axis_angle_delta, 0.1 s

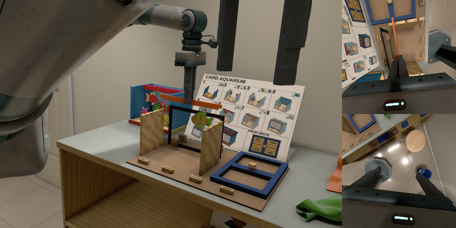R 419 -385 384, 0 -1 -100, 0 -100 1, 128. L 574 161 211, 1 0 -100, -81 -59 -1, 3. Base. Camera 174 -728 423, 34 90 -26, 94 -34 5

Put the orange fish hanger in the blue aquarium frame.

right position: 0.0 0.0 0.0; rotation: 0.87 -0.46 -0.20 0.1
left position: -0.1 1.7 7.4; rotation: 0.58 0.71 -0.39 0.1; gripper: 0.0
base: 0.0 0.0 0.0
